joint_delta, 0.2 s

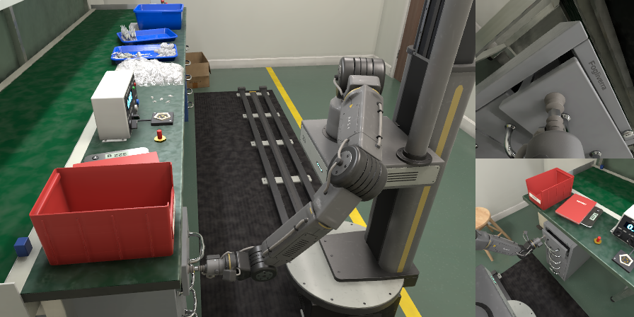R joints -74 104 -36 80 78 -57 -57, 561 269 55, 100 0 0, 0 -34 94, 40. Torso joints 359. Base. Camera 505 952 801, -10 -85 -52, -99 11 0

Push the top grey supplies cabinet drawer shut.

R525506488470490512490500 B500500500
